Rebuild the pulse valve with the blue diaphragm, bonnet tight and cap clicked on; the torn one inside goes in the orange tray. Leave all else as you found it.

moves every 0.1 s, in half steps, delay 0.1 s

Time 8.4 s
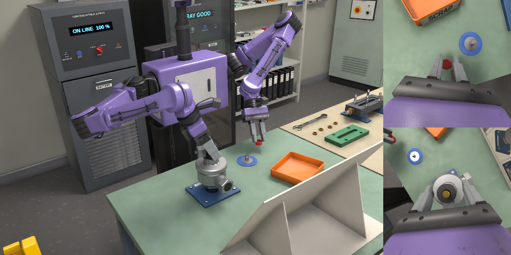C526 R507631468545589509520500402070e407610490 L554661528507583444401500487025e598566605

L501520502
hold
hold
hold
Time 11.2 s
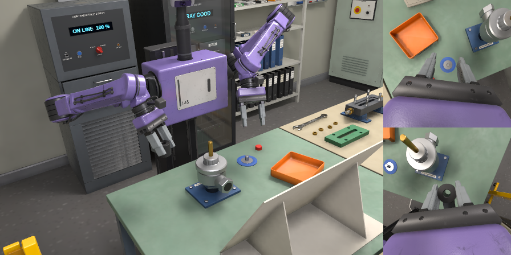C526 R469631467539588473443500418040e375606518 L544631506502585447400500497052e587556601

R475584498500544500500e485496529
R479588498500544500500e491494518
R484594499501542502500
R487596500501540502500
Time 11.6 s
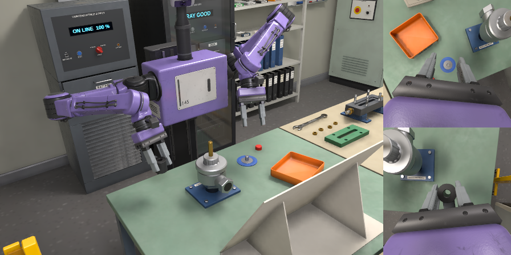C526 R465647467530588464423500436040e373605522 L544630506502585447400500497052e587555601

R491588500500532500500
R496572500500522500500
R498548501
R499532503
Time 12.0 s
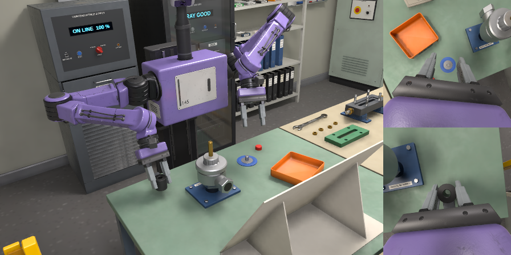C526 R464662466523588459412500452040e374606520 L544631506502585447400500497052e587555601

R501518502
hold
hold
R500502500500500500530
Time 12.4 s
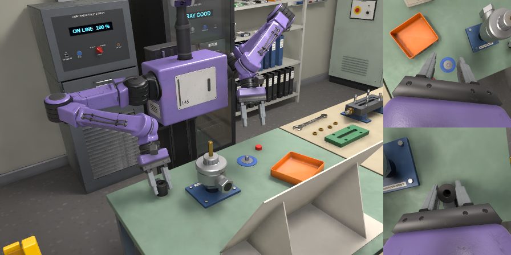C526 R464665467522588459412500452040e374607520 L544631506502585447400500497052e587555601

hold
hold
hold
R500494500
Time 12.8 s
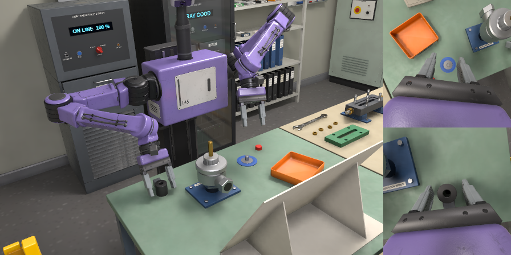C526 R464665466522588459412500452070e374607519 L544631506502585447400500497052e587555601

R500474500
R500446500502502499500
R501414502506514495500
R503392501514530491500
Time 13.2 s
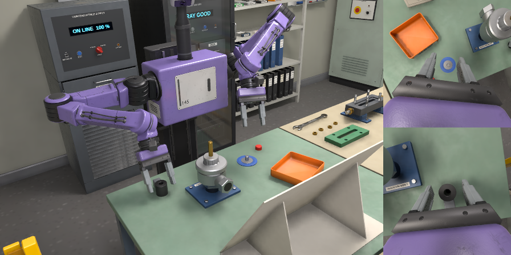C526 R464657467522589460411501454070e374606520 L544631506502585447400500497052e587555601

R507380501522552485500
R514378502531568481500
R526380503535582481500
R537384505537590481500e578496407
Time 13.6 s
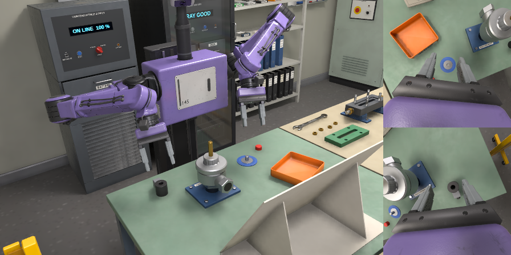C526 R465636467518593467402515491070e379606512 L544631506502585447400500497052e587555601

R557392504539598484500
R574406503539604484500
R593426501537606490500
R608448501534606493500
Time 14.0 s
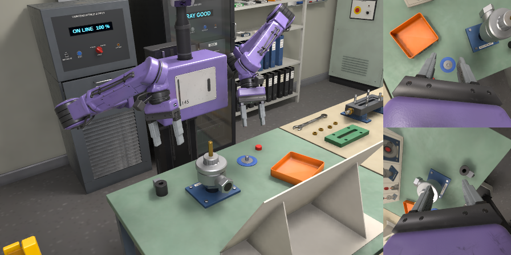C526 R477619467511598481417519553070e398603495 L544631506502585447400500497052e587556601

R617474501530604499500e634462442
R620498502527598501500e628466458
R606532501521590503500
R587564502517578503500
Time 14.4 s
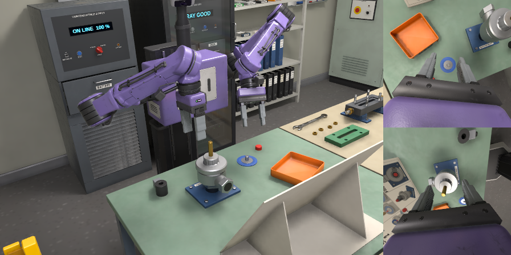C526 R497617468503600495463506593070e421597486 L544631506502585447400500497052e587555601

R553588500512556503500
R526594499507534501500
R506582499
R500560500
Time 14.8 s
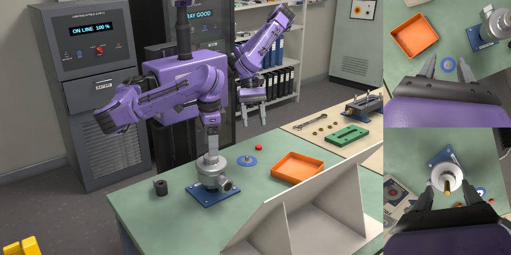C526 R504632468500600500489500599070e428607485 L544631506502585447400500497052e587555601

R498538501500500500500
R500524500
hold
R500506500
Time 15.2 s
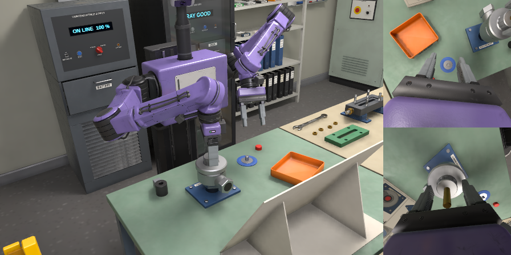C526 R504638468500600500490500599070e427610485 L544631506502585447400500497052e587555601

hold
hold
hold
R500500500500500500460
R500500500500500500460
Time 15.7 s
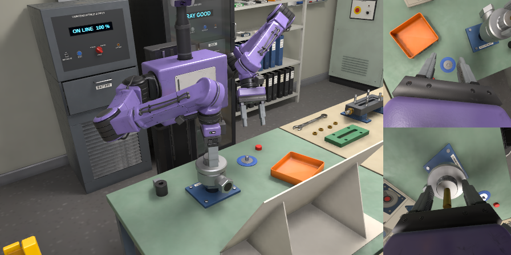C526 R504638468500600500489500599067e427610485 L544631506502585447400500497052e587555601

R500500500500500500460
R500500500500500500490
R500500500500492500490
R500498500500452500490
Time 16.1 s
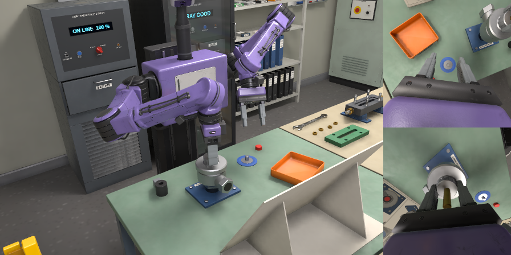C526 R504638468500600500489500599047e427610485 L544631506502585447400500497052e587555601

R499498503500404500500
R499498503500368500500
R499498503500358500500
R497498503500356500500
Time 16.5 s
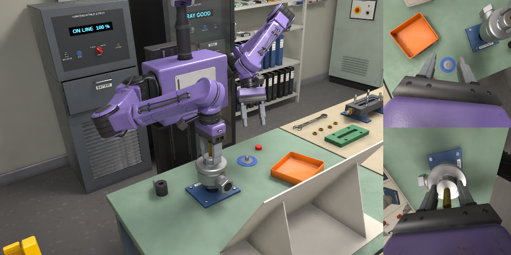C526 R504638468500600500429500571047e425606485 L544631506502585447400500497052e587555601

R496498502500358500500
R496498502500358500500e495478503
R496498502499358498500
R498498501499358498500
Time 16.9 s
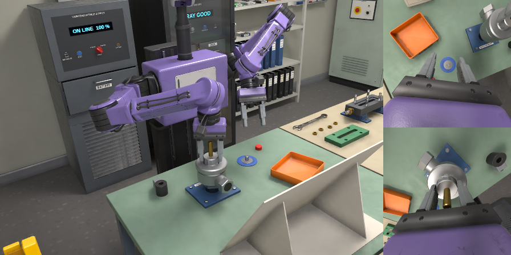C526 R504638468500600500400500490047e424602485 L544631506502585447400500497052e587556601

R498498501499358498500
R498498501499358498500
R498498501499358498500
R497498499500358500500e493486503
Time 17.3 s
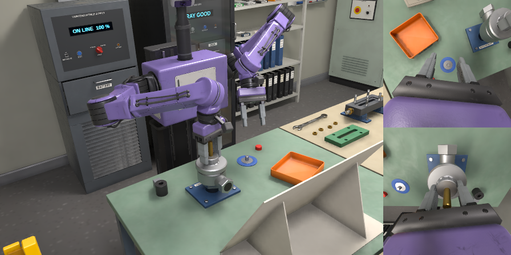C526 R504638468500600500444500417047e423597486 L544631506502585447400500497052e587556601

R497498499500358500500
R499498498500358500500
R499498498500358500500
R500498500500358500500
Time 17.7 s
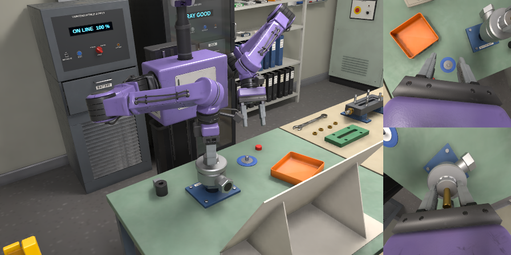C526 R504638468500600500528500404047e422594487 L544631506502585447400500497052e587556601

R500498500500358500500
R500498500501358502500e502484504
R500498500501356502500
R500498500500358500500
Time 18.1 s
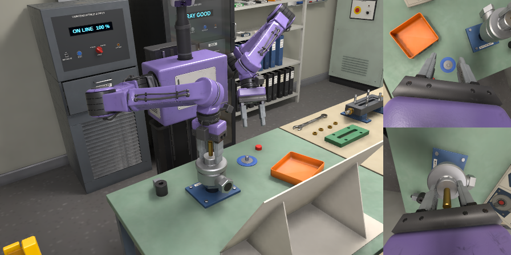C526 R504638467500600500592500460047e422591487 L544631506502585447400500497052e587556601

R500498500500366500500
R500498500500406500500
hold
hold
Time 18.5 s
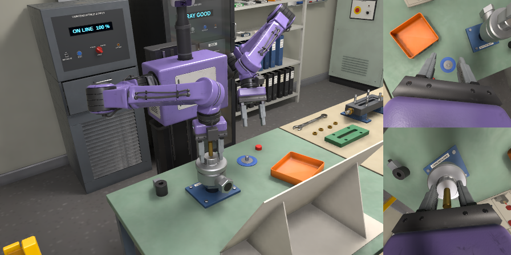C526 R504638467500600500598500522047e423589488 L544631506502585447400500497052e587556601

hold
hold
R498498501498500501515
hold
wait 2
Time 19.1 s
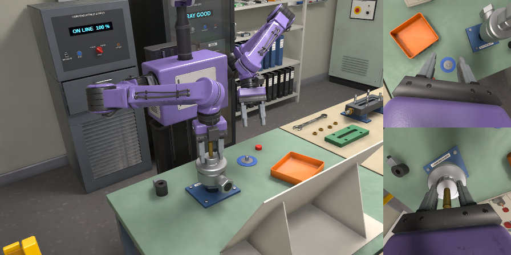C526 R504638467500600500597500522047e423589488 L544631506502585447400500497052e587556601

hold
hold
R500500500
hold
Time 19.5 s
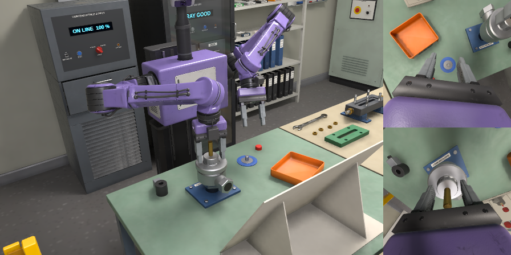C526 R504637467500600500598500522062e423589488 L544631506502585447400500497052e587556601

R502500499500526500500
R500500500500572500500e500516496
R498500501500616500500
R498502501500636500500
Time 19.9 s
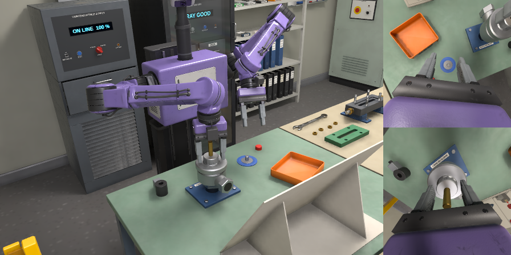C526 R504637467500600500600500498062e423590487 L544631506502585447400500497052e587556601

R500500500500642500500
R501500502500642500500
R501500502500644500500
R501500502500642500500e500522496
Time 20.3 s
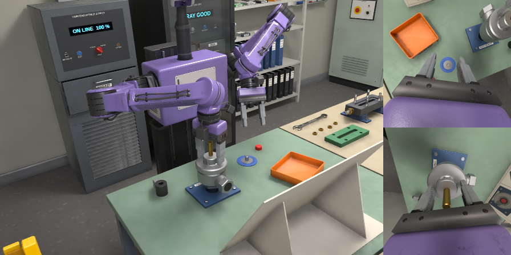C526 R504638467500600500563500422062e423593487 L544631506502585447400500497052e587556601

R500500500500642500500
R500500500500642500500
R500500500500644500500
R500498500498644501500
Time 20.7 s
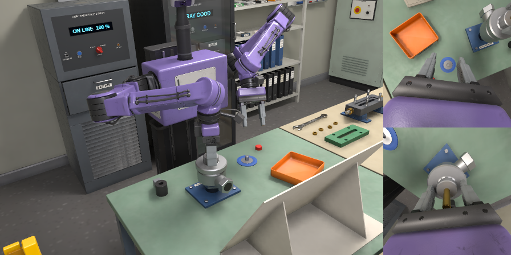C526 R504638468500600501480500402062e423596486 L544631506502585447400500497052e587556601

R500500500498642501500e505524496
R500500500498642501500
R500502500500642500500
R500500500500642500500
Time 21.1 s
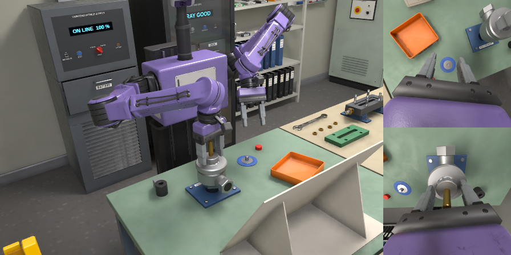C526 R504638467500600500412500453062e424600486 L544631506502585447400500497052e587556601

R501500502500642500500
R501498502500642500500
R501500502500642500500e507528497
R500500500500642500500
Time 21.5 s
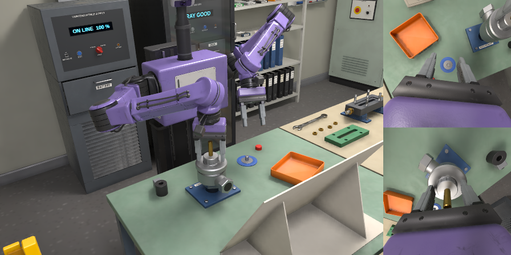C526 R504637468500600500407500538062e425604485 L544631506502585447400500497052e587556601

R500502500500644500500
R500500500500644500500
R500500500500616500500
R500500500501568502500
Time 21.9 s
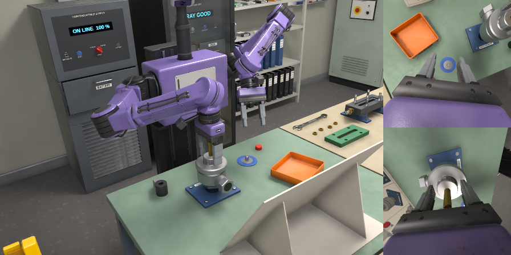C526 R504638468500600500470500595062e426609485 L544631506502585447400500497052e587555601

R498500501501526502500
hold
hold
hold
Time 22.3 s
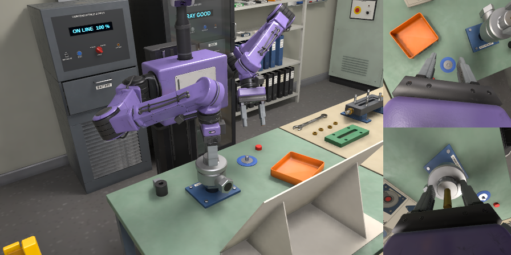C526 R504638468500600500490500599062e426609485 L544631506502585447400500497052e587555601

R500500500500500500460
R500500500500500500460
R500500500500500500460
R502500499500500500490
R502500499499474498490
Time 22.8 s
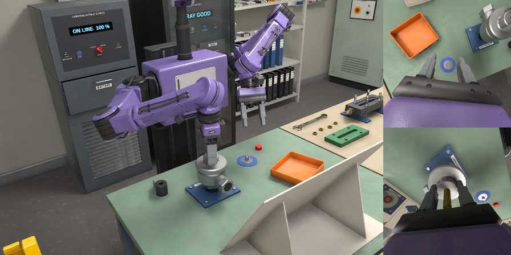C526 R504638468500600500490500599048e426609485 L544631506502585447400500497052e587555601

R502500499499426498490
R500500500500384500500
R500500500500364500500e492480502
R500500500500360500500
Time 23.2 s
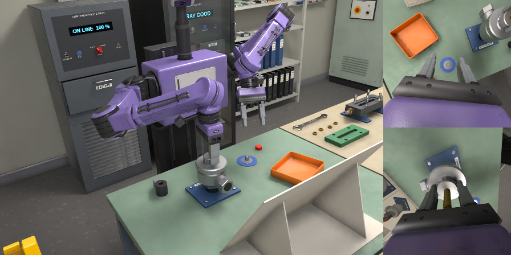C526 R504637468500600500446500584048e425606485 L544631506502585447400500497052e587555601

R500500500500358500500
R500500500499358498500
R501500502499358498500
R501500502499358498500
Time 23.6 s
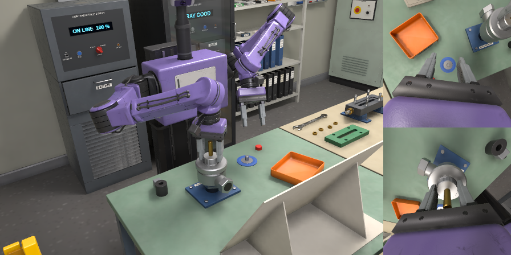C526 R504637468500600500401500513048e424601485 L544631506502585447400500497052e587555601

R501500502499356498500
R500500500499356498500e493484503
R500500500500358500500
R498500501500358500500
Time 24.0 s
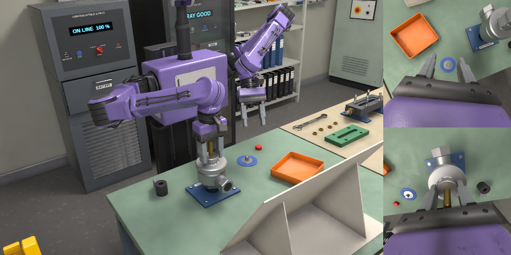C526 R504637468500600500427500431048e424598486 L544631506502585447400500497052e587555601

R498500501500358500500
R498500501500358500500
R498500501500358500500e497488503
R498500501500358500500
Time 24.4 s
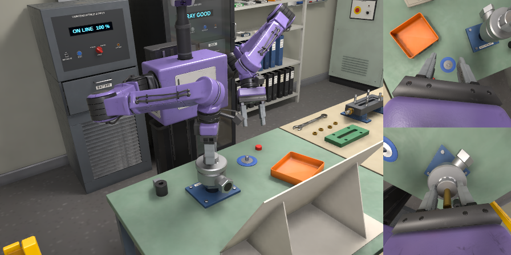C526 R504637468500600500506500400048e423594487 L544631506502585447400500497052e587555601

R498498501500358500500
R499498498500358500500
R499500498500358500500
R499500498500358500500
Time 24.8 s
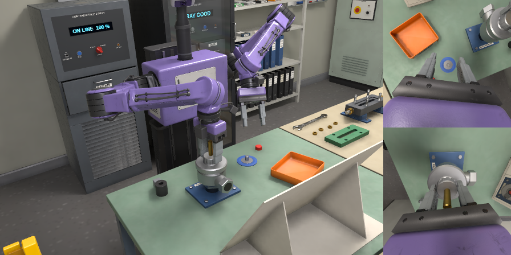C526 R504637468500600500581500441048e423591487 L544631506502585447400500497052e587556601

R499500498500358500500e503486503
R499500498500384500500
R499500498500430500500
hold
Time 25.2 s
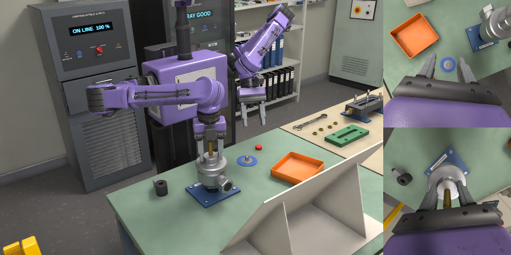C526 R504637468500600500599500517048e423589488 L544631506502585447400500497052e587556601

hold
hold
R499500498498500501514
hold
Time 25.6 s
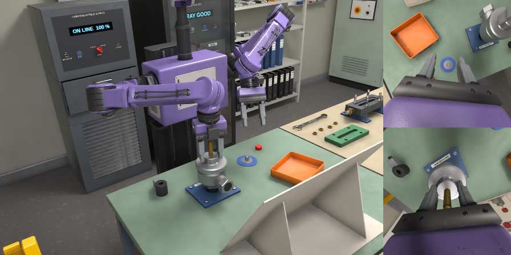C526 R504637468500600500597500523048e423589488 L544631506502585447400500497052e587556601

hold
hold
R501498502500508500500
R501498502500550500500
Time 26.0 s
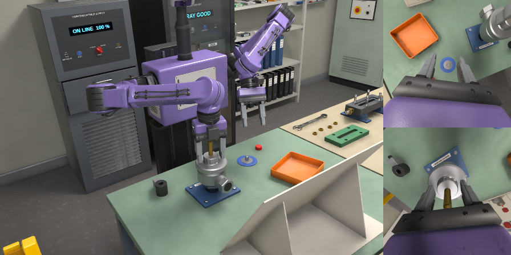C526 R504637468500600500598500522062e423589488 L544631506502585447400500497052e587556601

R500500500500596500500
R500500500500630500500e502518495
R500500500500640500500
R500500500500642500500
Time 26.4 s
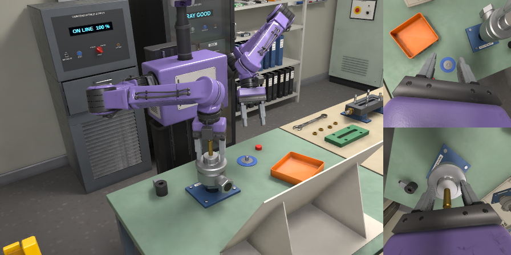C526 R504637468500600500590500456062e423591487 L544631506502585447400500497052e587556601

R500500500500644500500
R500500500500644500500
R500500500500644500500e500522496
R500500500499642498500
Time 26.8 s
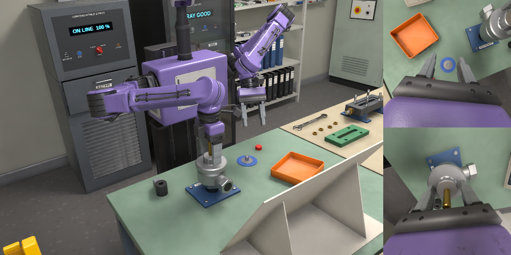C526 R504637468500600500523500403062e423593487 L544631506502585447400500497052e587556601

R500500500500642500500
R500500500500642500500
R500500500500642500500
R501500502498642501500e505522496
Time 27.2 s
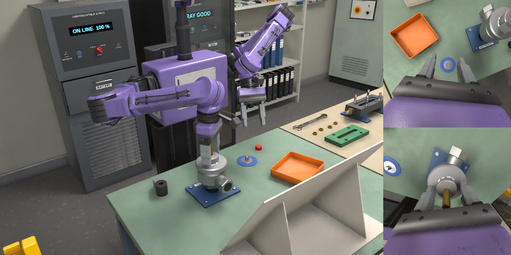C526 R504637468500600500440501420062e423597486 L544631506502585447400500497052e587556601

R500500500498642501500
R500500500500642500500
R500502500500642500500
R500500500500644500500
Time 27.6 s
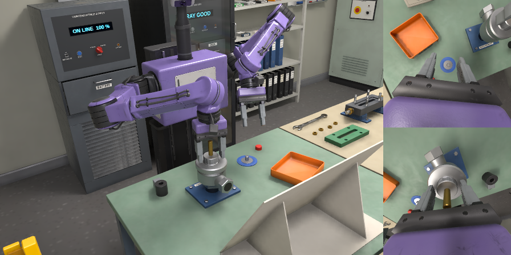C526 R504637467500600500400500495062e424601485 L544631506502585447400500497052e587556601

R501500502500644500500e507526497
R501500502500642500500
R501500502500642500500
R500500500500642500500
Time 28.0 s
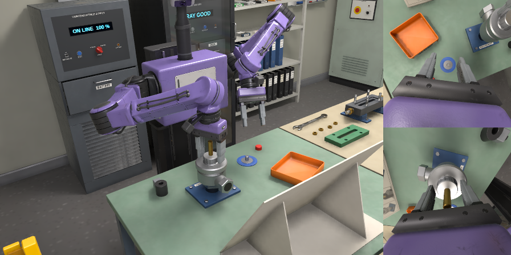C526 R504637468500600500432500574062e425605485 L544631506502585447400500497052e587556601

R500500500500634500500
R500500500500594500500
hold
hold
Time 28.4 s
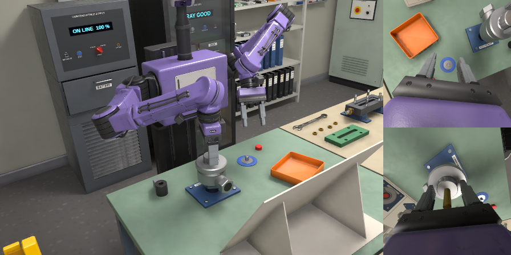C526 R504637468500600500489500599062e426608485 L544631506502585447400500497052e587556601

hold
R500500500500500500500
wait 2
R500500500500500500460
R498500501500500500460
R498500501500500500460
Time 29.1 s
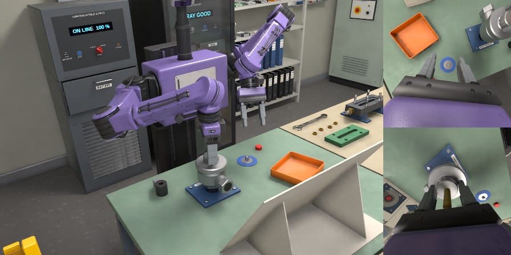C526 R504637468500600500490500599047e426608485 L544631506502585447400500497052e587556601

R500500500500500500490
R500500500500492500490
R500500500500450500490e500496500
R500500500500404500500
R500500500500370500500
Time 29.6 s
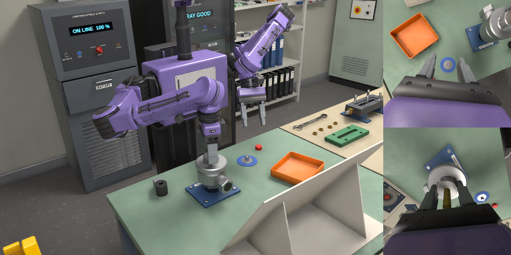C526 R504637468500600500474500597047e426608485 L544631506502585447400500497052e587556601

R500500500500360500500
R500500500500358500500
R500500500500358500500
R499500498500358500500e495480503
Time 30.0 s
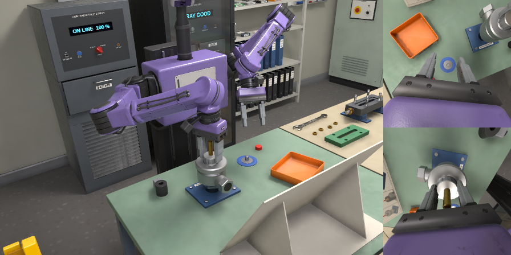C526 R504637468500600500410500544047e424602485 L544631506502585447400500497052e587556601

R499500498500358500500
R499500498500358500500
R500500500500358500500
R500500500500358500500
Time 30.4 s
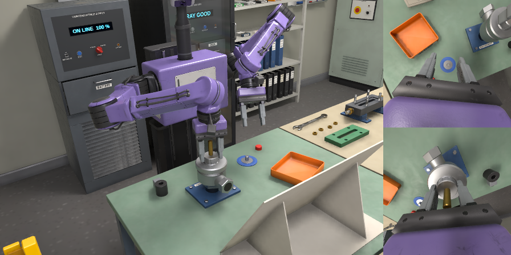C526 R504637468500600500409500459047e424599486 L544631506502585447400500497052e587556601

R500500500500358500500
R500500500500358500500e497484503
R500500500500358500500
R500500500500358500500
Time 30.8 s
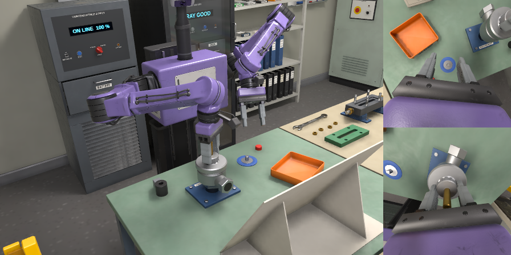C526 R504637468500600500474500404047e423595486 L544631506502585447400500497052e587556601

R500500500500358500500
R500500500500358500500
R500500500500358500500e499488503
R500500500500358500500
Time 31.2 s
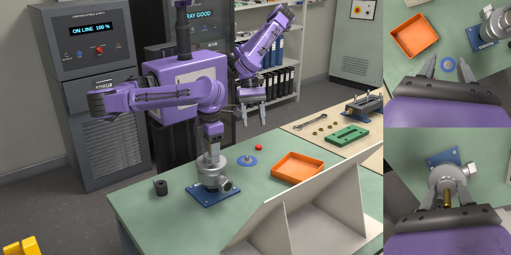C526 R504637468500600500557500418047e423591487 L544631506502585447400500497052e587556601

R500500500500358500500
R500500500500358500500
R500500500500366500500
R500500500500406500500
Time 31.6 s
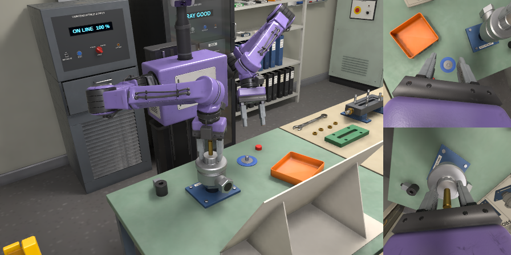C526 R504637468500600500600500492047e423589488 L544631506502585447400500497052e587556601

R500500500500452500500
hold
hold
hold
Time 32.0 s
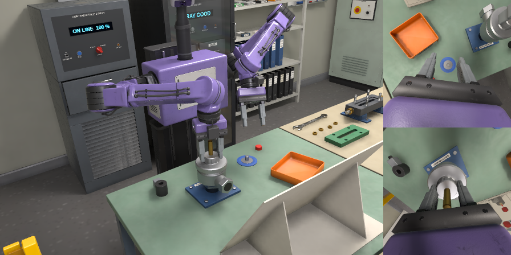C526 R504637468500600500597500523047e423588488 L544631506502585447400500497052e587556601

R500500500500500500515
hold
hold
hold
